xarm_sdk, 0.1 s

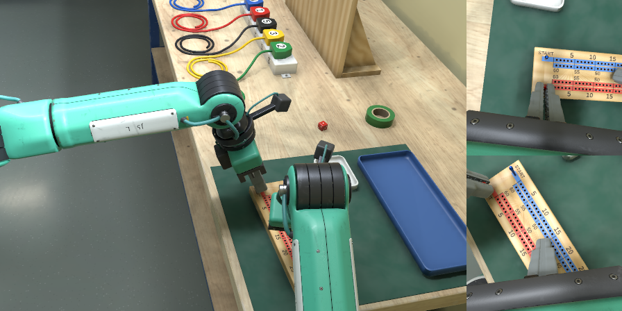R 617 -372 31, 41 12 -90, 30 -95 1, 0. L 691 -270 38, 22 -32 -92, -82 -57 0, 4. Camera -2 -474 721, 71 26 -65, 39 -92 5
right.set_servo_cartesian([616.8, -371.9, 31.1, 179.7, -25.6, 17.4])
right.set_gripper_position(0)
left.set_servo_cartesian([691.0, -270.4, 38.0, 179.8, -22.8, -55.3])
left.set_gripper_position(31)

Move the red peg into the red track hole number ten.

right.set_servo_cartesian([616.9, -371.7, 29.3, 179.8, -25.5, 17.4])
left.set_servo_cartesian([691.4, -270.6, 42.6, 179.8, -22.8, -55.3])
left.set_gripper_position(0)
